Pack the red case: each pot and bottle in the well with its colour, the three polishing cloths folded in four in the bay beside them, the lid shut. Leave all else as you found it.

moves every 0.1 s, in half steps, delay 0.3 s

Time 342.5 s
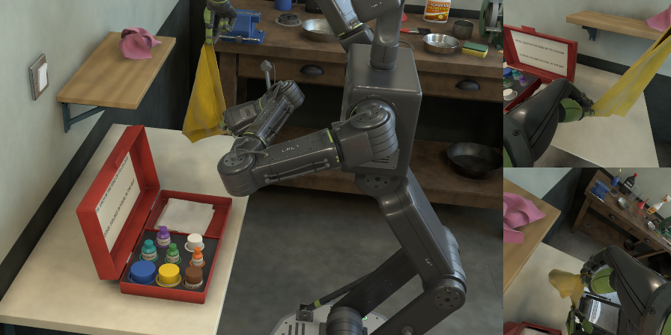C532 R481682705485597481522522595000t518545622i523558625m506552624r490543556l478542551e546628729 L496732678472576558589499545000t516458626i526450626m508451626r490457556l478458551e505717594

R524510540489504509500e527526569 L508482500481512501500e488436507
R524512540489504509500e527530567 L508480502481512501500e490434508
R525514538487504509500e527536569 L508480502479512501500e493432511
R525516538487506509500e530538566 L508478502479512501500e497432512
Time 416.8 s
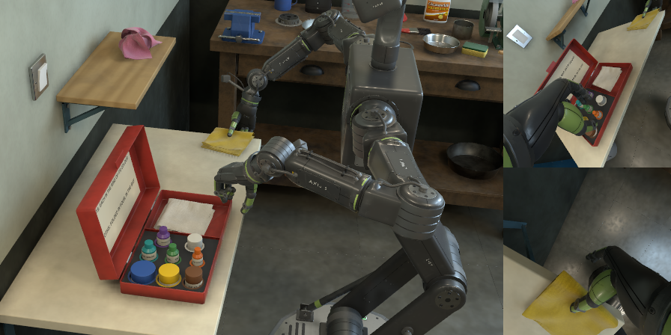C532 R496788753466552422499583556096t515489623i524602625m506605625r490540566l478539559e574697785 L503726577494600506571509430040t515480625i523426625m506426625r490460566l478460559e588686520

hold
hold
hold
R502500499
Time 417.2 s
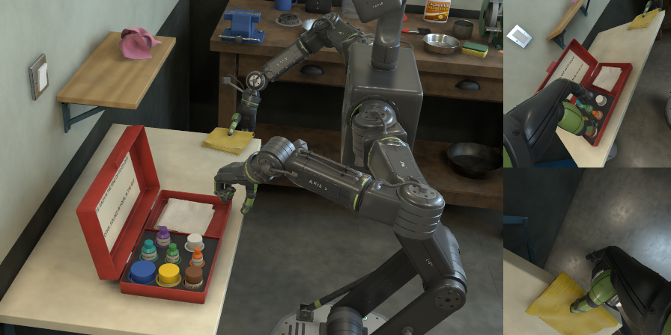C532 R496789753466544417499588547096t515489623i524602625m506605625r490540566l478539559e573700785 L503726577494600506571509430040t515480625i523426625m506426625r490460566l478460559e588686520

R504498499
R504494499t498505501
R506490500
R507486498
R509484498
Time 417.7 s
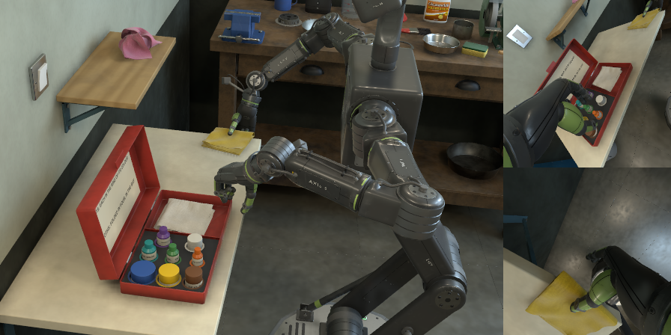C532 R496789753466544417499588547096t515490623i524602625m506605625r490540566l478539559e574700785 L503726577494600506571509430040t515480625i523426625m506426625r490460566l478460559e588686520

R509486496500500500500t501499500
R512488493t501496500
R515490490
R518492486t501498500
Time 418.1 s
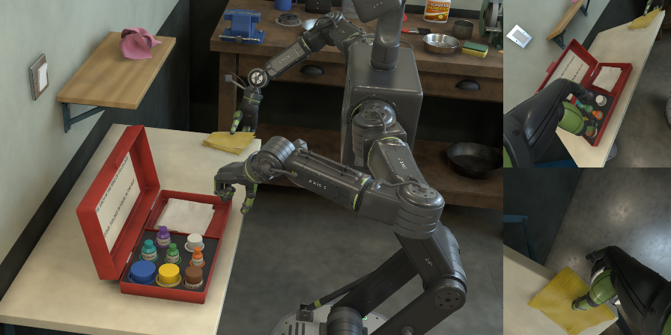C532 R497787753467544417499588547095t514494624i524602625m506605625r490540566l478539559e576698785 L503726577494600506571509430040t515480625i523426625m506426625r490460566l478460559e588686520

R521496485
R520498487
R518500488
R516502488
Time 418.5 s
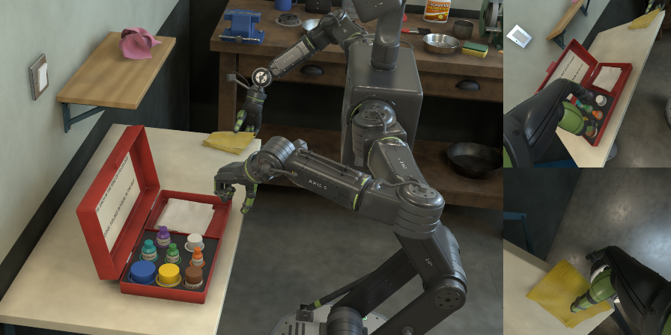C532 R500785751467544417500588547096t514490624i524602625m506605625r490540566l478539559e579697786 L503726577494600506571509430040t515480625i523426625m506426625r490460566l478460559e588686520

R512508493
R507510496
R503512497
R503512497
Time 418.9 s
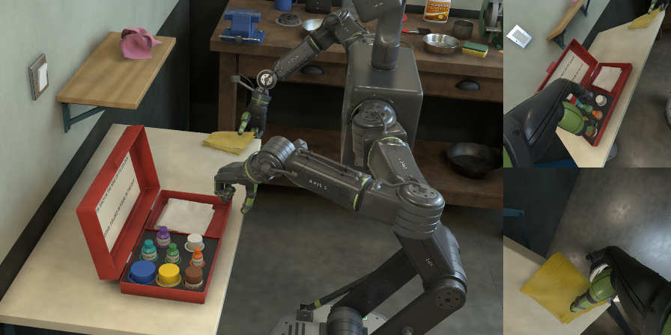C532 R504785748467544417500588547096t515490624i524602625m506605625r490540566l478539559e581697786 L503726577494600506571509430040t515480625i523426625m506426625r490460566l478460559e588686520

R502510501
R501508502
R501506504
R500504506
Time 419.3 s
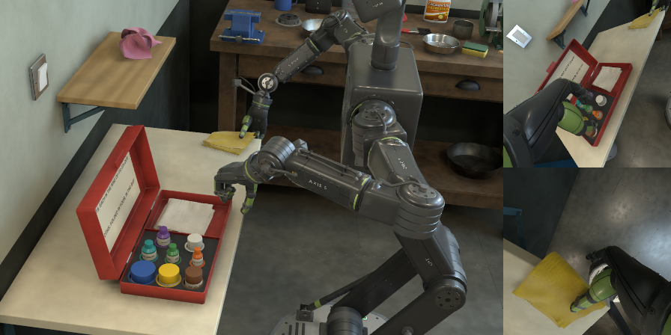C532 R505788748467544417500588547096t515490624i524602625m506605625r490540566l478539559e581697786 L503726577494600506571509430040t515480625i523426625m506426625r490460566l478460559e588686520

R500502508
R501500511
R501500511t500504501
R501500511
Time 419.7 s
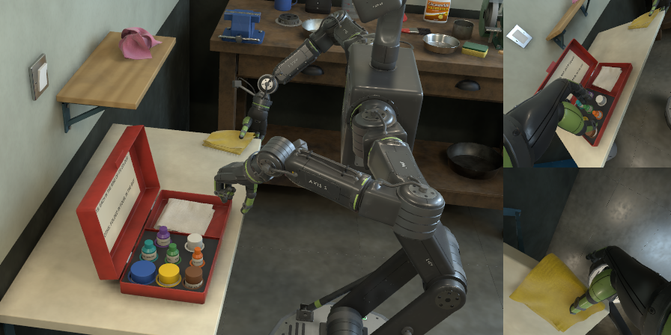C532 R505790749467544417499588547096t515487623i524602625m506605625r490540566l478539559e580698786 L503726577494600506571509430040t515480625i523426625m506426625r490460566l478460559e588686520

R499500510t500505502
R500498508t499505502
R501498504t499506502
R501500502
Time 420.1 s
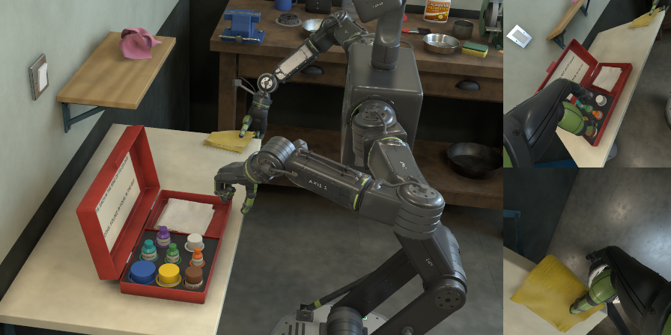C532 R505790751467544417499588547096t515487623i524602625m506605625r490540566l478539559e580698786 L503726577494600506571509430040t515480625i523426625m506426625r490460566l478460559e588686520

Rt499506502
hold
R500500500
Rt500507502
Rt500504501
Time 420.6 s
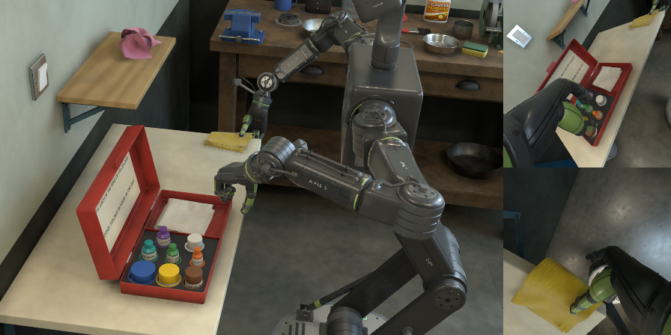C532 R505790752467544417499588547096t515488623i524602625m506605625r490540566l478539559e581698786 L503726577494600506571509430040t515480625i523426625m506426625r490460566l478460559e588686520

R499498502500500500500t500507502i500499500m500497500r500500499
R499496502498500499500t500499500r500500501
R498494501t500507502i500498500m500495500r500500499
R496490499496500501500t500505501i500501499r500500501
R494486498494500500500t500507502i500505499m500499500r500500499
R496486501492500500500t500510502i500503499m500497500r500500498l501500498
R494486498492502500500t500503500i500503498r500500501l501500500
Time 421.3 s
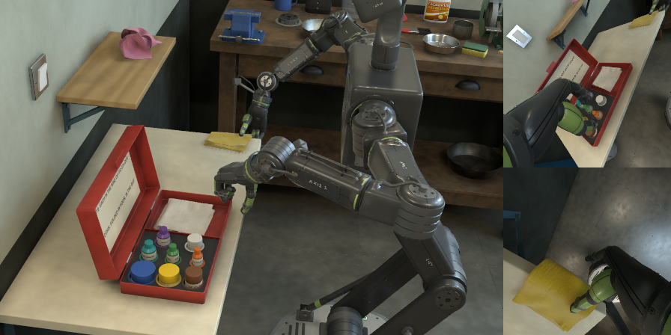C532 R505789752467543416500589546096t515489623i524598627m506602625r490540566l478539559e581698786 L503726577494600506571509430040t515480625i523426625m506426625r490460566l478460559e588686520

R494486498491502502500i500496499m500495500r500500501
R494488500489502501500t500499499
R494492500490502499500t500502499i501496498m500495500
R492494498490504499500i501501499
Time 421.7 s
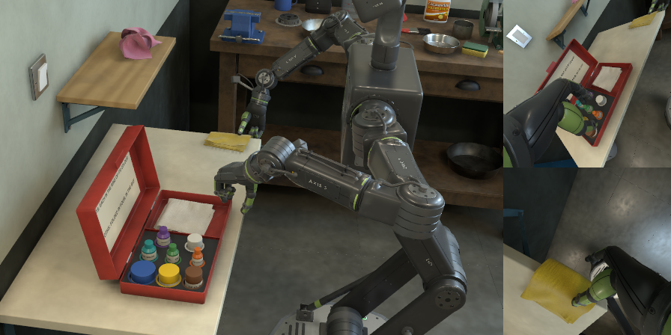C532 R504786752466538414500591541082t515499626i523596627m506597625r490540565l479539558e581698786 L503726577494600506571509430040t515480625i523426625m506426625r490460566l478460559e588686520

R494494498489504501500t500503500i500497500m500495500
R494492498487504501500t500505500i500496500
R494492500487504501500i500498500m500499500
R494494500489504501500i500498500m500497500
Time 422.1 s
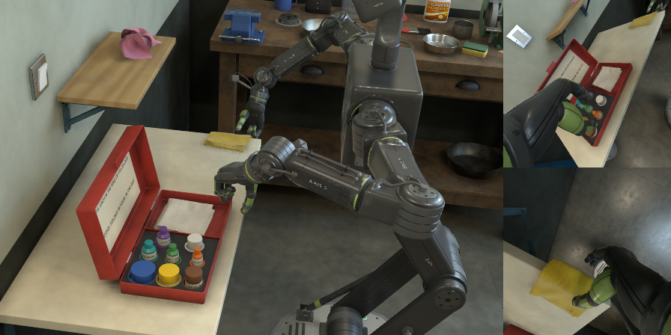C532 R502784752464532412501594534077t515500624i524592626m506592625r490540566l479539559e580699786 L503726577494600506571509430040t515480625i523426625m506426625r490460566l478460559e588686520

R494494500489504501500t500504500i500496500m500495500
R494492500489504501500t500505500m500495500
R494492498490504499500i500496500m500495500e490498499
R496494499492502500500t500504500i500496500m500496500
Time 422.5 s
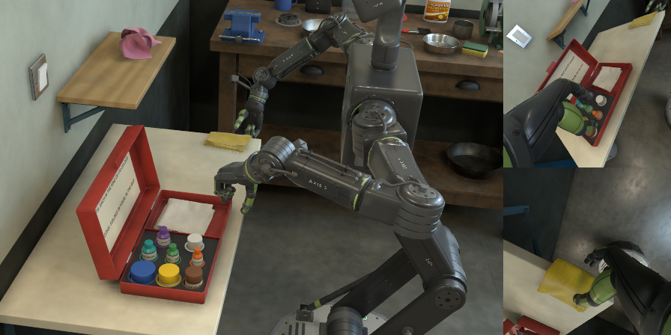C532 R501783752462524411501597525070t515505624i524589626m506589625r490540566l479539559e580700786 L503726577494600506571509430040t515480625i523426625m506426625r490460566l478460559e588686520

R496494499496502501500t500504500i500496500m500495500
R501494498t500504500i500496500m500495500
R501492498t500504500i500495500m500495500
R501492498498500499500t500504500i500495500m500496500
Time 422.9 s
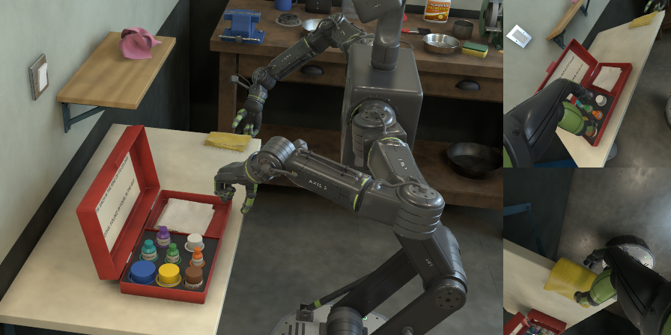C532 R499781752459517410501598518059t515510624i524584626m506582625r490540566l479539559e578700786 L503727577494600506571509430040t515480625i523426625m506426625r490460566l478460559e588687520

R500494500t500504500i500495500m500495500
R500494500500500500500t500504500i500494500m500496500
R501494498t500504500i500494500m500495500
R501494498t500504500i500495500m500496500
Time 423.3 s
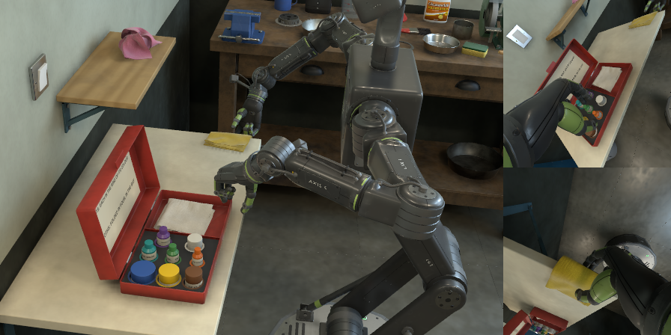C532 R499780751459516410501599517048t515514624i524578626m506576625r490540566l479539559e578700786 L503726577494600506571509430040t515480625i523426625m506426625r490460566l478460559e588687520

R502494501t500504500
R502494501t500504500
R500494500t500502500i500497500m500499500
Rt500507499i500494499m500495499r500500499l500500499
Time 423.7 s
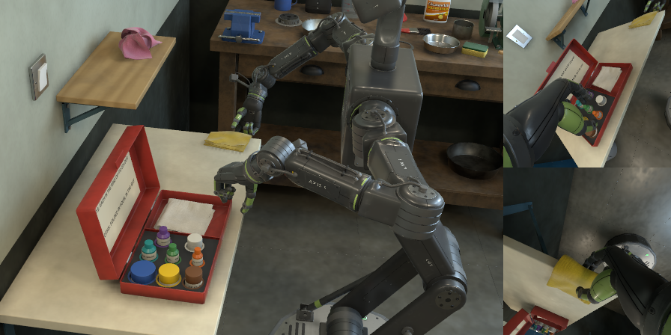C532 R499779751459516410501599517037t515519624i524571626m506570625r490540566l479539559e579699786 L503726577494600506571509430040t515480625i523426625m506426625r490460566l478460559e588687520

Rt500502500i500500499m501500500r500500501l500500501
Ri500502500m500502500r500500501
Rl500500501
Rm500501500
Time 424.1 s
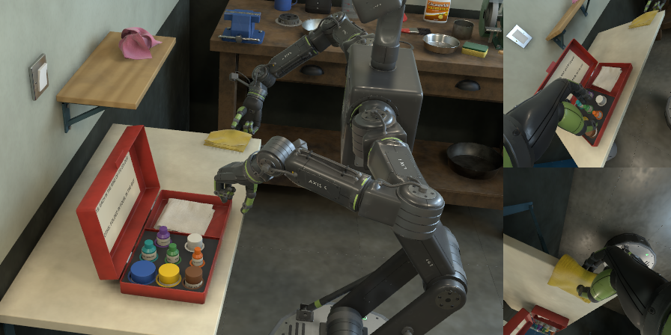C532 R499778751459516410501599517029t515524624i524567626m506568625r490540566l479539559e579699786 L503726577494600506571509430040t515480625i523426625m506426625r490460566l478460559e588687520

Rr500500499
hold
hold
R501498498
R501498496
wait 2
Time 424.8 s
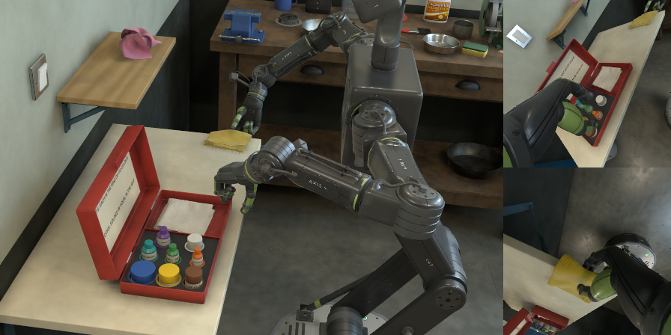C532 R499778751459516410501599517030t515524624i524569626m506570625r490540566l479539560e579699786 L503726577494600506571509430040t515480625i523426625m506426625r490460566l478460559e588687520

hold
R500498500t500503500i500498500m500499500
Rt500509498i499496499m500496499r500500499l500500498
Rt500503500i500498500m500498500r499500500l500500499
Rt500508498i500496499m500496499r500500498l500500499
Rt500498500i500501500m500501500r500500501l500500501
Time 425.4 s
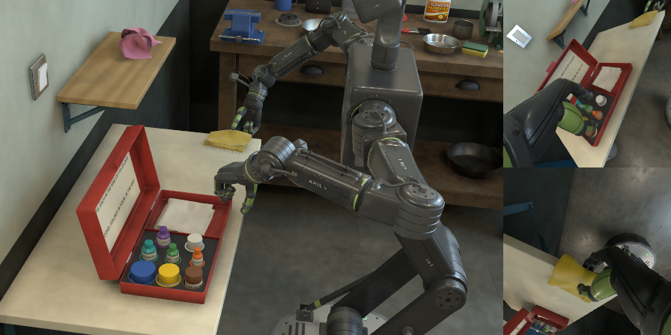C532 R499778751459516410501599517028t515526624i524568625m506569625r490540566l479539560e579699786 L503726577494600506571509430040t515480625i523426625m506426625r490460566l478460559e588687520

Rt500503499i500498499m500498499r501500500l501500500
Rt501508498i499496499m500495499r500501498l501500498
Rt501514496i499493498m499493498r500500497
Rt499496502i500499501m500499501r500500501l500500501
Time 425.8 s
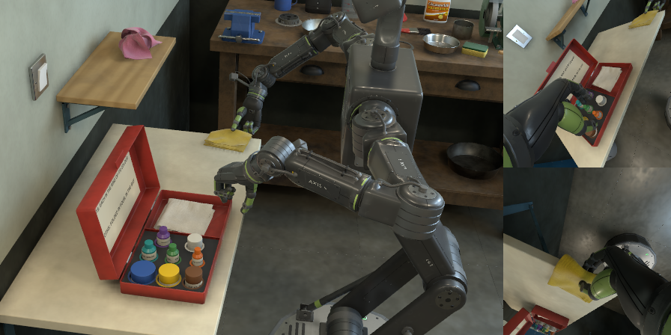C532 R499778751459516410501599517020t515531623i523566625m506566625r490540565l478539559e579699786 L503726577494600506571509430040t515480625i523426625m506426625r490460566l478460559e588687520

Rt499496502i501502501m500501501
Rt500502500i500499500m500498500r500501499l500500499
Rt501511497i499495499m500494499r500500497
Rt501512496i499494499m500494498
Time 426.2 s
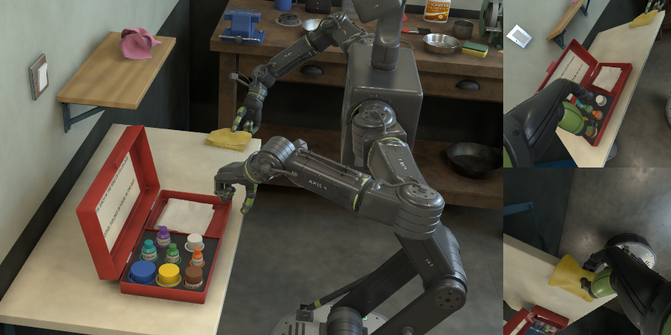C532 R499778751459516410501599517011t515536623i523562624m506562624r490540564l479539558e579699786 L503726577494600506571509430040t515480625i523426625m506426625r490460566l478460559e588687520

Rt501509497i500495499m500495498r500500497l501501498
Rt501508497i500495499m500494498l501501498
Rt501508497r500500497l501501498
Rt501509497r500500497l500500498
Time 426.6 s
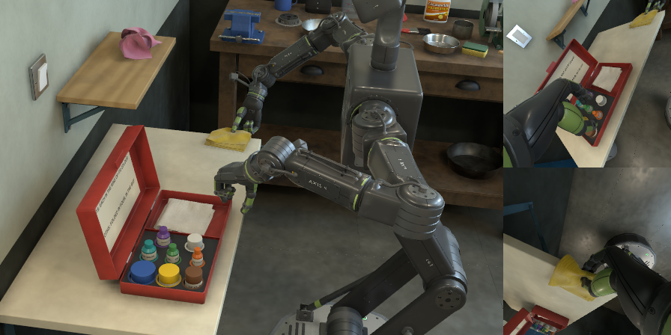C532 R499778751459516410501599517003t516541622i523559624m506559624r490540562l479540556e579699786 L503726577494600506571509430040t515480625i523426625m506426625r490460566l478460559e588687520

Ri499495499m499494498l500500498
Ri499495498r499501498l500500498
Rt500510496i499494498m499493497l500501498
Rr500501498
Rr500501499l500501499
Rr500501499
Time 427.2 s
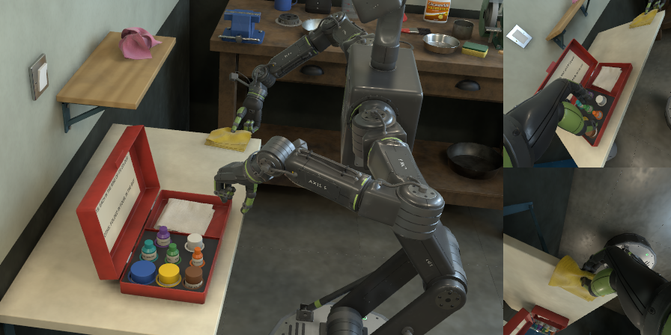C532 R499778751459516410501599517002t516541622i523558625m506559625r490541558l479540553e579699786 L503726577494600506571509430040t515480625i523426625m506426625r490460566l478460559e588687520

R501496498r500502499
R501494498
R500492500502500501500
R502488501504500501500
R502484501504500499500
R501484502504500499500
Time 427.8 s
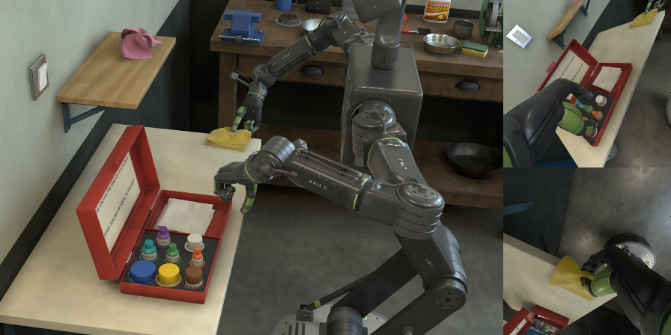C532 R499778751459516410501599517002t516541622i523558625m506558624r490543556l478542551e579699786 L503726577494600506571509430040t515480625i523426625m506426625r490460566l478460559e588687520

R499482502504500499500
R499480502506500500500
R500478500506500500500
R501476496506500500500
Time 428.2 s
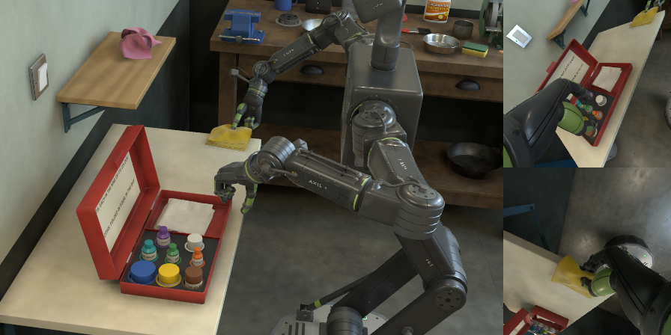C532 R499775751459519411502598520002t516542622i523558625m506558624r490543556l478542551e581697786 L503726577494600506571509430040t515480625i523426625m506426625r490460566l478460559e588687520

R500472492508500500500
R499466487510500501500
R498464483511498499500
R498462483511498499500
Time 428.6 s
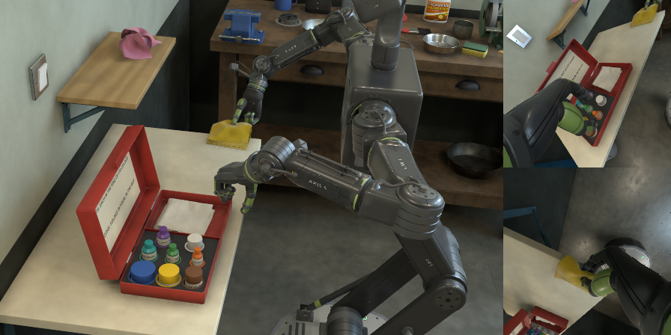C532 R499771751459524412502597525002t516542622i523558625m506558624r490543556l478542551e584696787 L503726577494600506571509430040t515480625i523426625m506426625r490460566l478460559e588687520

R496462482511500499500
R497464481511500499500
R498464477511498499500
R497464474510498501500
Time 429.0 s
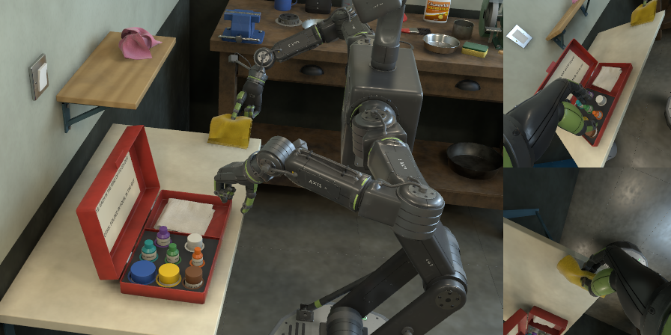C532 R499765748460530414502595532002t516542622i523558625m506558624r490543556l478542551e587694787 L503726577494600506571509430040t515480625i523426625m506426625r490460566l478460559e588687520

R496466468508498500500
R496468462506498500500
R497470458506500500500
R496468455506500500500
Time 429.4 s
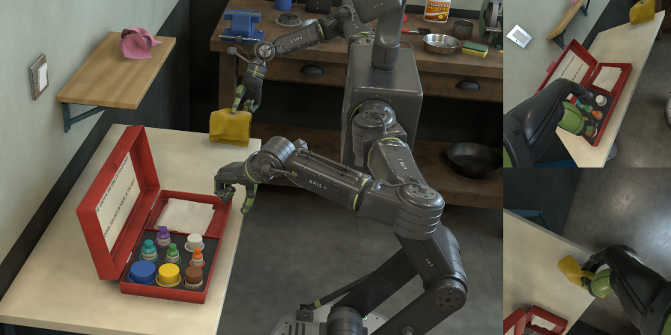C532 R498757744461537416502592540002t516542622i523558625m506558624r490543556l478542551e588692787 L503726577494600506571509430040t515480625i523426625m506426625r490460566l478460559e588687520

R496468453506498500500
R494470453
R494472453504500499500
R495472451506498500500
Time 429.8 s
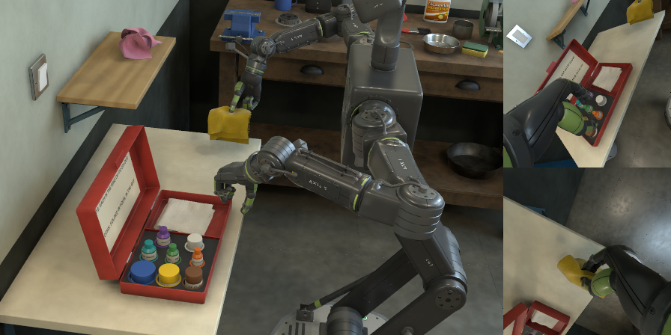C532 R497750734461542418503589545002t516542622i523558625m506558624r490543556l478542551e586692787 L503726577494600506571509430040t515480625i523426625m506426625r490460566l478460559e588687520

R492474446e462488496
R490478437502500501500e455486492 Le498498501
R490484431502500501500
R489488425
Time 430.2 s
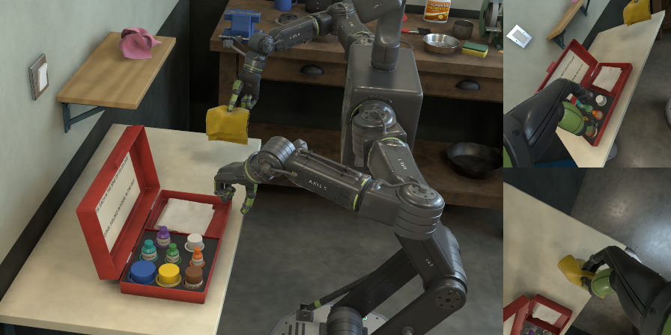C532 R496745723462546419502587549002t516542622i523558625m506558624r490543556l478542551e580691787 L503726577494600506571509430040t515480625i523426625m506426625r490460566l478460559e588687520

R486488422
R487492420
R488490420
R488490420e428486466
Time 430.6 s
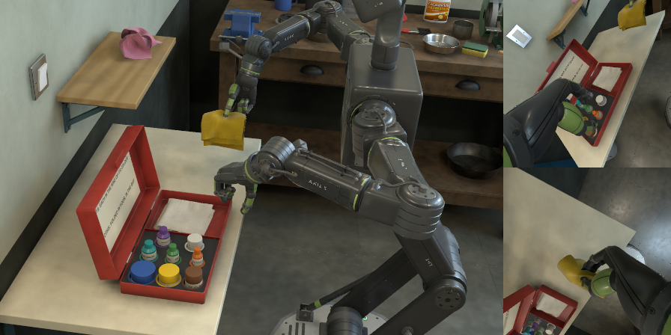C532 R494742710462547420502587550002t516542622i523558625m506558624r490543556l478542551e569689784 L503727577494600506571509430040t515480625i523426625m506426625r490460566l478460559e588687520

R488490420e429484462
R487488420e430488458
R488490420e431490450
R486488422
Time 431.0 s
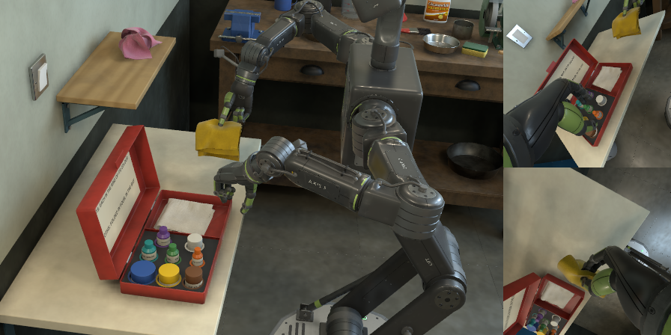C532 R491740693463547420502587550002t516542622i523558625m506558624r490543556l478542551e554687778 L503726577494600506571509430040t515480625i523426625m506426625r490460566l478460559e588686520

R488490422
R490490423
R488490422
R488490422
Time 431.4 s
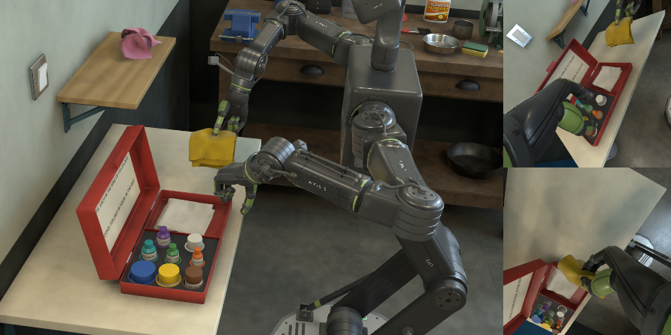C532 R487738674463547420502587550002t516542622i523558625m506558624r490543556l478542551e538684767 L503727577494600506571509430040t515480625i523426625m506426625r490460566l478460559e588687520

R489490425
R491492427e460492435
R489494433e465492437
R488496439e471496440
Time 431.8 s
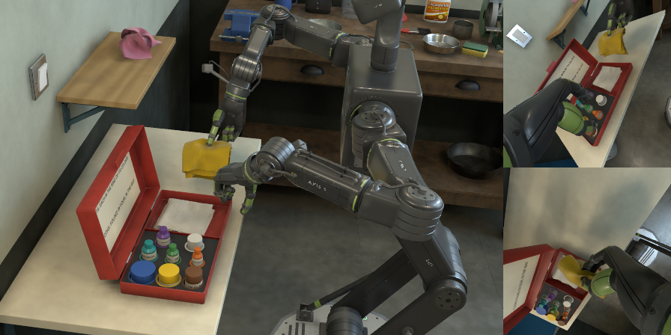C532 R485737658463547420502586550002t516542622i523558625m506558624r490543556l478542551e526683753 L503727577494600506571509430040t515480625i523426625m506426625r490460566l478460559e588687520

R488500443e474502441
R488500445e478504444
R487500447e480506443
R487500447e484504446
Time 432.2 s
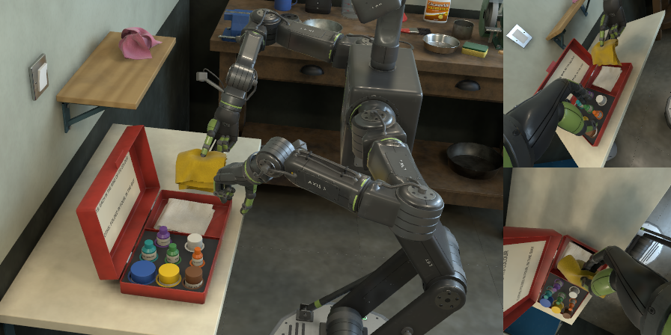C532 R481736642463547420503586550002t516542622i523558625m506558624r490543556l478542551e518682739 L503727577494600507571509430040t515480625i523426625m506426625r490460566l478460559e588687520

R487502447e486502444
R487502447
R487502447
R487500447
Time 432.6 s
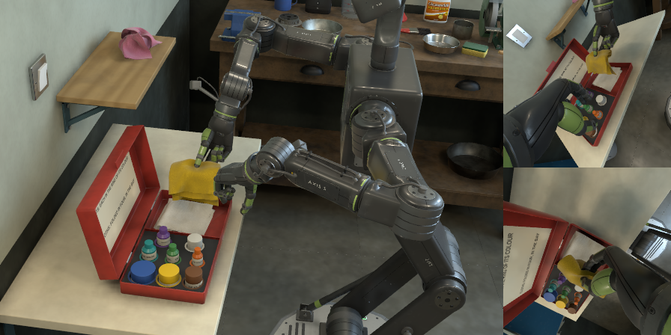C532 R479737631463547420502586550002t516542622i523558625m506558624r490543556l478542551e514683728 L503727577494600506571509430040t515480625i523426625m506426625r490460566l478460559e588686520

R488500451
R491500458
R494500467e497522464
R498498479e499524475
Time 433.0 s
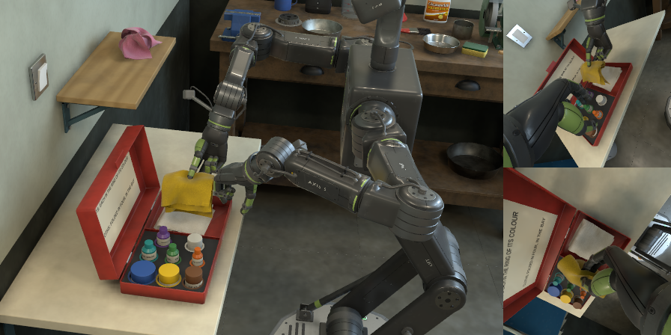C532 R475738618463547420502586550002t516542622i523558625m506558624r490543556l478542551e512684715 L503727577494600506571509430040t515480625i523426625m506426625r490460566l478460559e588687520

R499500489e500518485
hold
hold
R501496502
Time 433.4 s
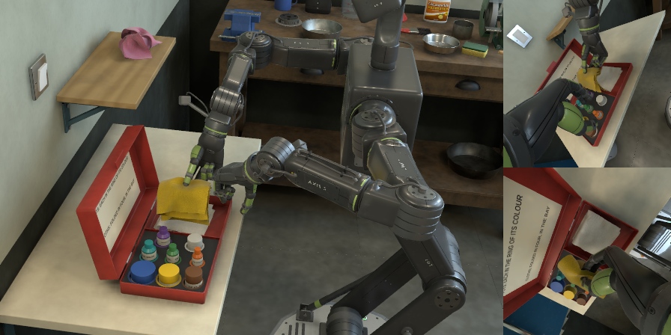C532 R473738611463547420502587550002t516542622i523558625m506558624r490543556l478542551e511687708 L503727577494600506571509430040t515480625i523426625m506426625r490460566l478460559e588686520

hold
hold
hold
hold
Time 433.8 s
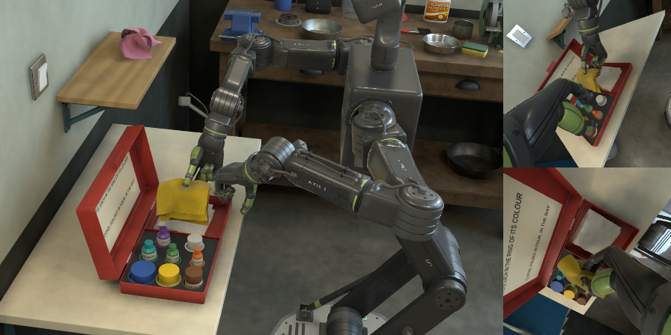C532 R473738610463547420502587550002t516542622i523558625m506558624r490543556l478542551e511689707 L503727577494600506571509430040t515480625i523426625m506426625r490460566l478460559e588687520

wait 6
R501500504
R501502504
R503506505
R502508507502500501500
R502510509
